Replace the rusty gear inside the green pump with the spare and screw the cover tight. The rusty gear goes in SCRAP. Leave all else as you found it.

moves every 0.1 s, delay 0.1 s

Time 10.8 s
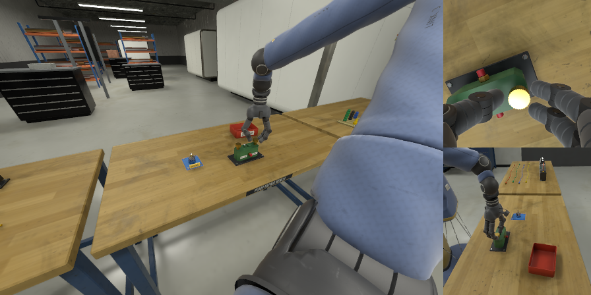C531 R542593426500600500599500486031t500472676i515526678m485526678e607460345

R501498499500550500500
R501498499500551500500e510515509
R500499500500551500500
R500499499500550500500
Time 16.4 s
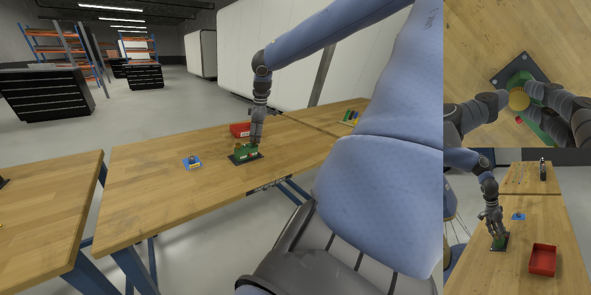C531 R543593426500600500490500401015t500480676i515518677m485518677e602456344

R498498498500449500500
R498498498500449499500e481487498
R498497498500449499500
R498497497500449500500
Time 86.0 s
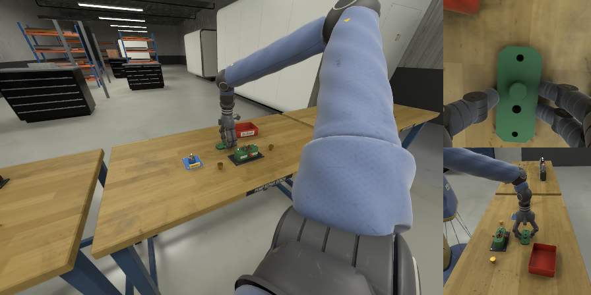C531 R507613448500600500545500411045t500466676i515534678m485534678e584481381

R500500499
R500501499
R500497499
hold
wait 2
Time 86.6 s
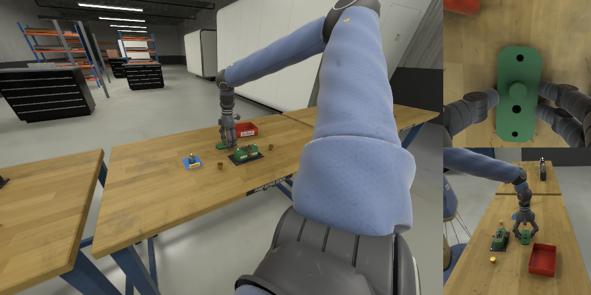C531 R507612448500600500545500411045t500466676i515534678m485534678e584481381

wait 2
R500499498t500520494i500484496m500484496
Rt500508498i500493499m500493499
R500498499t500499500i500501500m500501500
Rt500498500i500502500m500502500
Rt500497500i500503500m500503500
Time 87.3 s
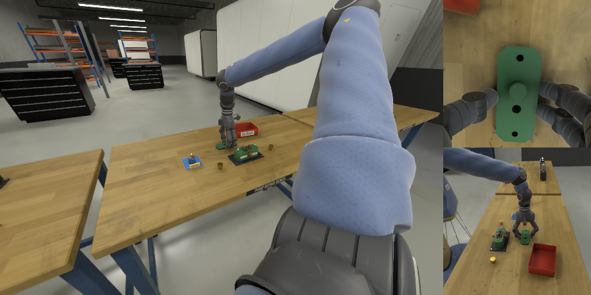C531 R507613449500600500545500411049t500464676i515536678m485536678e584481381

Rt500497500i500503500m500503500
Rt500494500i500505500m500505500
R500498498m500504500
hold
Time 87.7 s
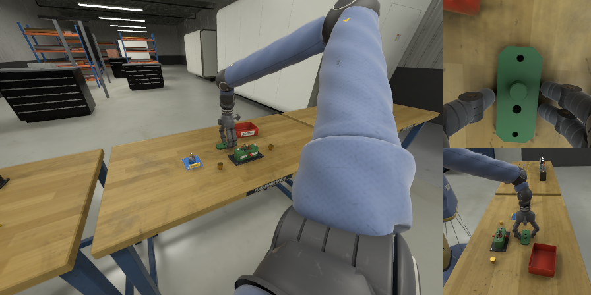C531 R507613448500600500545500411059t500459676i515540678m485540678e584481381

Ri500501500
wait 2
R500497499
R500494499
R500489498
R500479498500499500500
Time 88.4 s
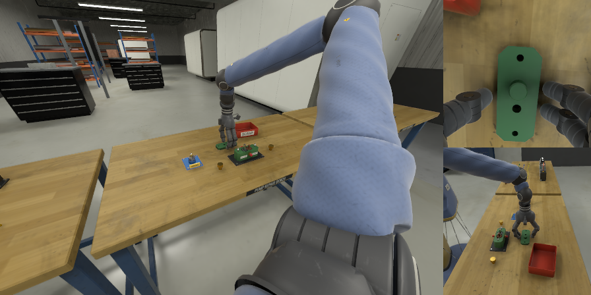C531 R507611448500600500545500411061t500458676i515541678m485541678e584480380

R501469497500497500500
R505460492500495499500
R511455486500494499500
R519461477500494500500
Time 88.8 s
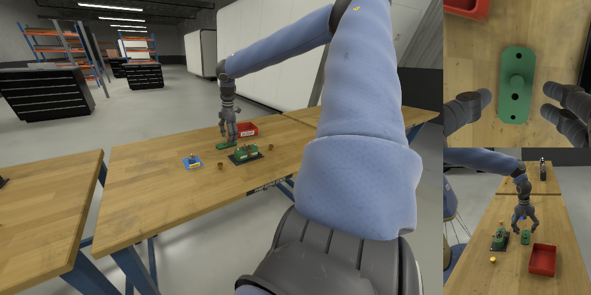C531 R508598447500600500549500413061t500458676i515541678m485541678e587472372

R527472470499494500500
R533484465499493500500
R535493462499493499500
R534499462499493499500
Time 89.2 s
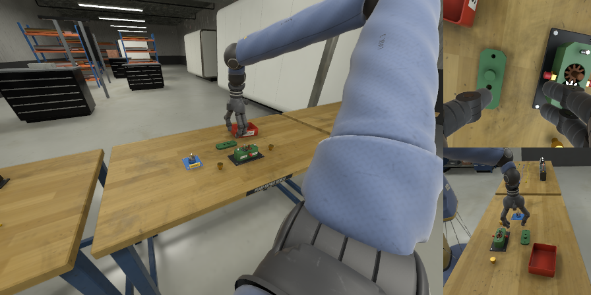C531 R520588434499600500558501418061t500458676i515541678m485541678e603470360

R530501465499493499500
R522503474499494499500
R514505483500496499500
R506504492500498499500
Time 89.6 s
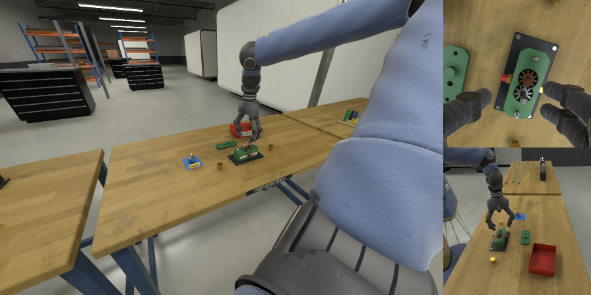C531 R531589422500600500565500424061t500458676i515541678m485541678e614472353

hold
hold
hold
R501503498t500502500i500497500m500498500
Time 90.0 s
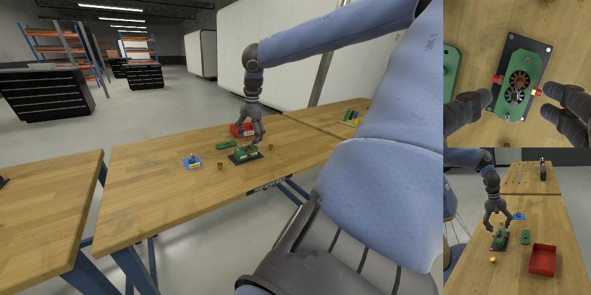C531 R532590421500600500566500425061t500458676i515541678m485541678e614471352

R501507498t500511500i500489500m500489500
R501509499t500512500i500488500m500488500
R500509499t500512500i500488500m500488500
R500510498t500504500i500498500m500497500
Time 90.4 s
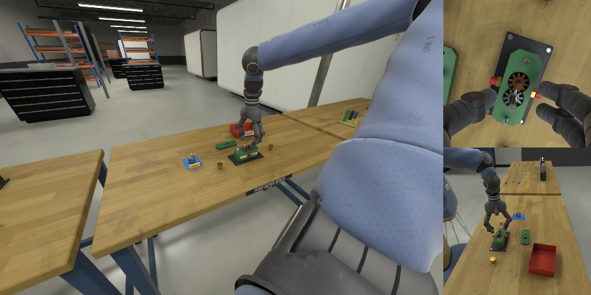C531 R533593421500600500566500425041t500468676i515531678m485531678e614474354

R500510498t500505499i500496499m500496499
R500509498t500503500i500496500m500497500
R500507499500499500500t500504500i500495500m500496500
R500504499t500503500i500496500m500496500
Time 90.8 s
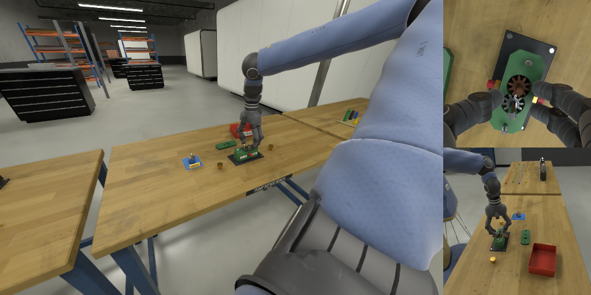C531 R533598421500600500566500425030t500473676i515526678m485526678e615476356

Rm500498500
Rt500509497i500492498m500493498
Rt500502500i500498500m500499500
Rt500507501i500494501m500497499
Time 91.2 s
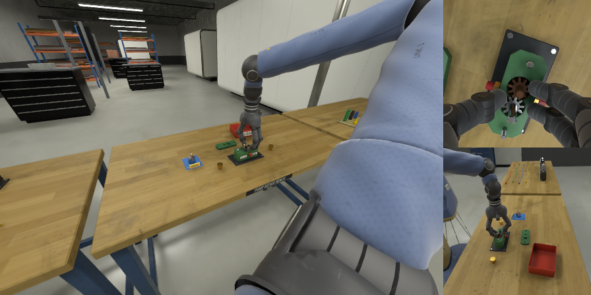C531 R533599421500600500567500426019t500479675i515520677m485521677e615476356

Rt500507502i500487495m500499500
Rt500509500i500487495
Rt500507499i500487495
Rt500505499i500488494
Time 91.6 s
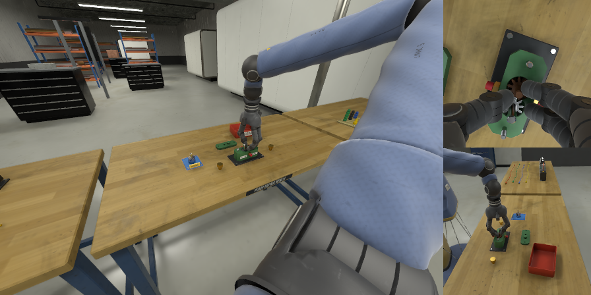C531 R533599421500600500567500425008t500486676i515512675m485520677e615476356

Rt500508498i500488494
Rt500511497
Rt500514496
Rt500515494
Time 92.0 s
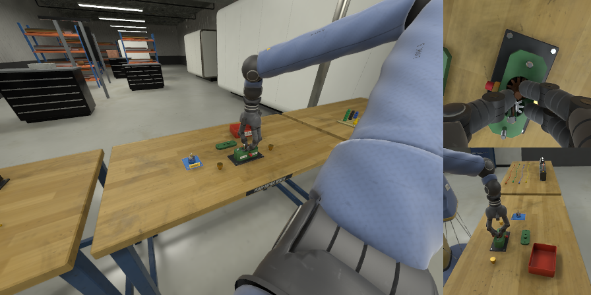C531 R533599421500600500567500425005t500488677i515512675m485520677e615476356

hold
Rt500514492
hold
hold
R501490498
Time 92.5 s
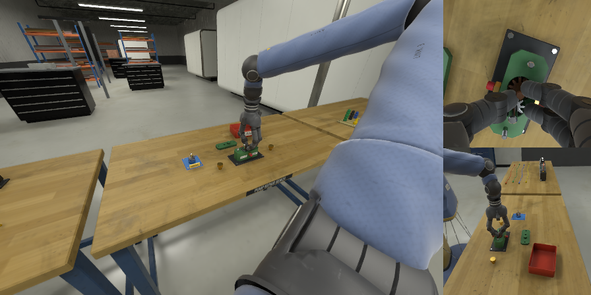C531 R533599421500600500567500426004t500490676i515513675m485520677e615476356

R501483498
R500478498
R499475499
R499467505
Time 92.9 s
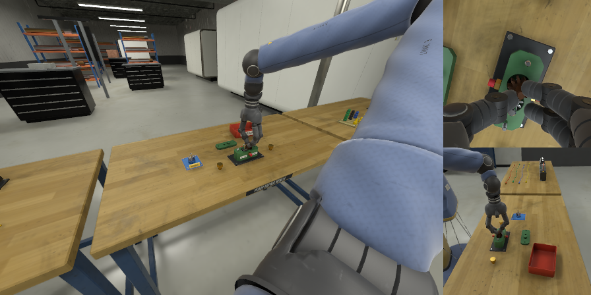C531 R533592421500600500567500425003t500491675i515514676m485520677e614473353

R500465515
R501475534
R502485551
R502492561
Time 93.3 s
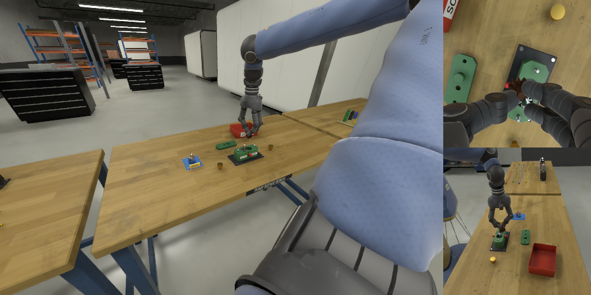C531 R533581435500600499567499426003t500491675i515514676m485520677e606467356

R503496563
R503498562
R503497561
R503498560
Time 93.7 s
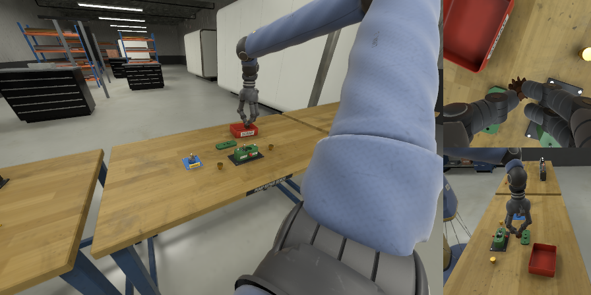C531 R534581462500600498567499425003t500491675i515514676m485520677e588468367

R502499558
R502503554
R502509548
R502514533
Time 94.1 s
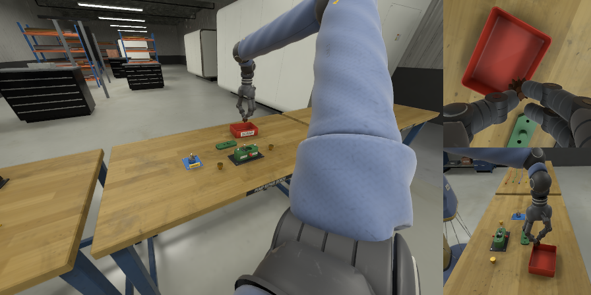C531 R535583486500600498567499425003t500491675i515514676m485520677e570473380

R502515516
R502509504
hold
R499498498
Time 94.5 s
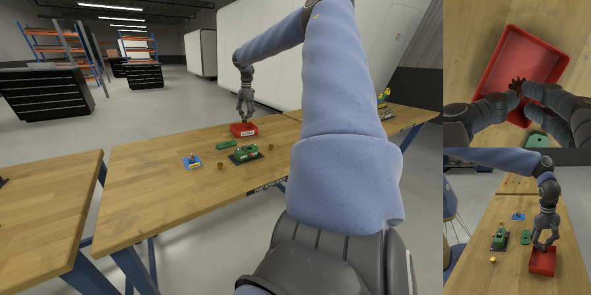C531 R535588491500600499567499425003t500491675i515514676m485520677e568476383

hold
hold
hold
R500505498
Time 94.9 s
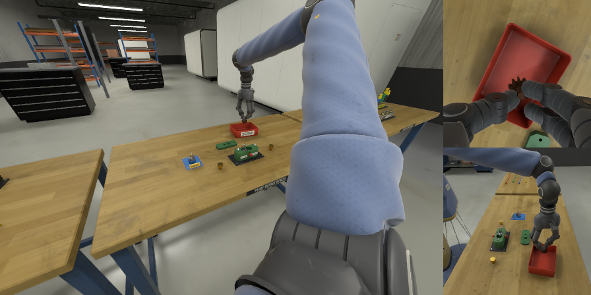C531 R535588491500600500567500425003t500491675i515514676m485520677e569476383

R500513498
R501522498
R501527498
R500525498
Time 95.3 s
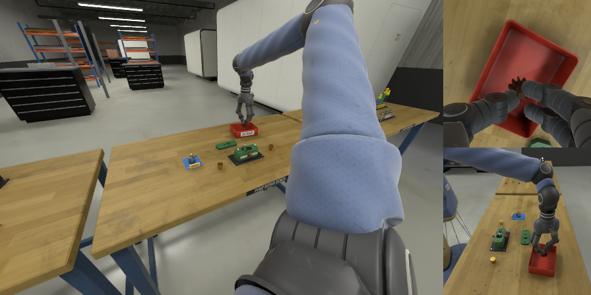C531 R535598491500600500567500425003t500491675i515514676m485520677e571481385

R500518498
R500511498
R500506498
hold
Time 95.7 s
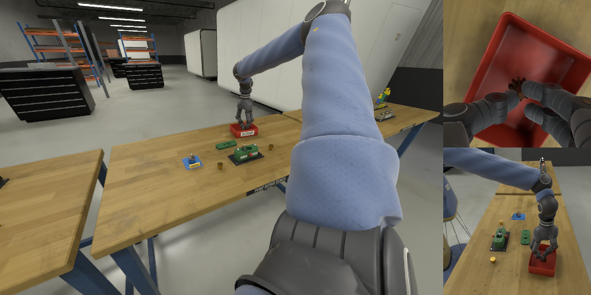C531 R535604491500600500567500425003t500491675i515514676m485520677e572484387

hold
hold
R500499499
R500500499
R500498498
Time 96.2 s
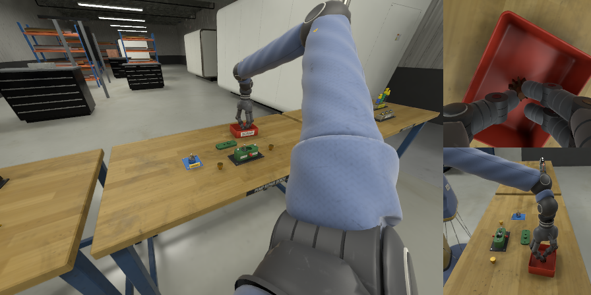C531 R535605491500600500567500425003t500492675i515515675m485520677e572484387

hold
hold
hold
hold
hold
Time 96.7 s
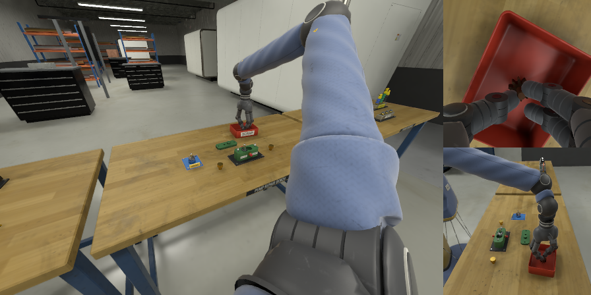C531 R535605491500600500567500425003t500492675i515515675m485520677e572484387

Rt500499501i500487495
Rt500499500i500494498
R500497499i500501500
R500497499t500501499i500503501m500502500
R500493498t500500499i500504500m500504500
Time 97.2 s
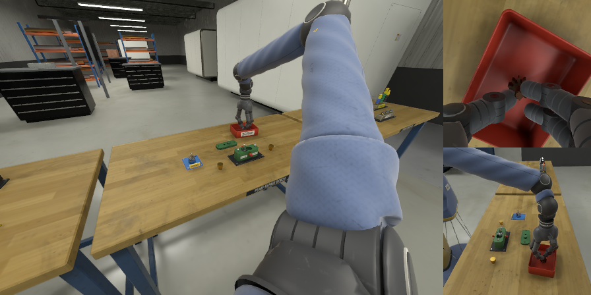C531 R535604491500600500567500425007t500488676i515515676m485520677e572484387

R499486497t500498499i500504500m500505500
R495477493500501501500t500489500i500507501m500505501
R489472487500502500500t500489501i500506502m500502501
R478477473500503500500i500502502m500499501
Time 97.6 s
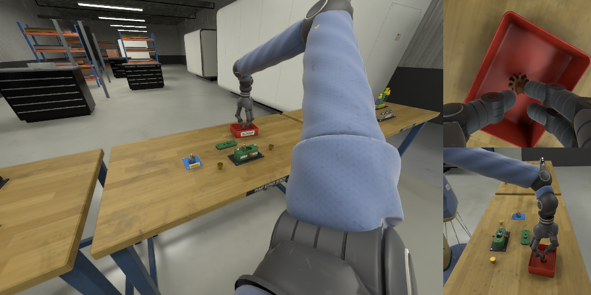C531 R534598489499600500566500425018t500482675i515521676m485525677e572479384

R465485461500503500500t500496501i500500501m500497501
R459493454500503500500
R458496453499503500500m500498500
R457499452499503501500
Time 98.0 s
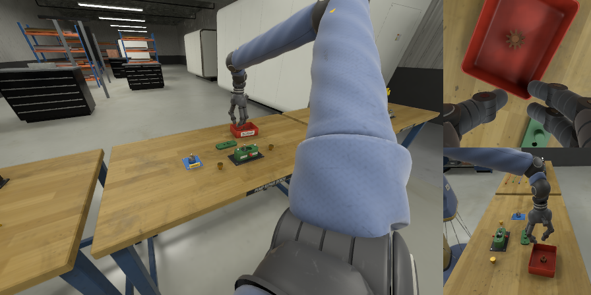C531 R519593473500600501562501422023t500477677i515522678m485523678e576474379

R456499452e503500499
R457499452499502500500
R457498452499503500500
R456498452499503501500
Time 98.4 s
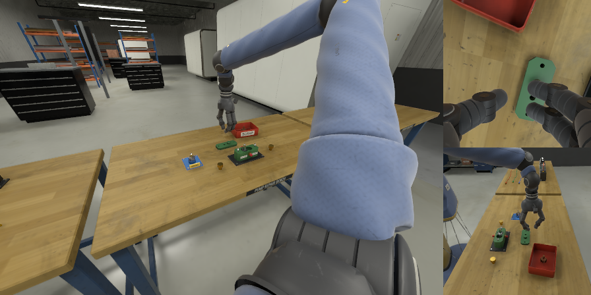C531 R501593453500600501560500420023t500476677i515522678m485523678e576471376

R456498452499503501500
R457499452499503501500
R457499452499503501500
R457499452499503501500
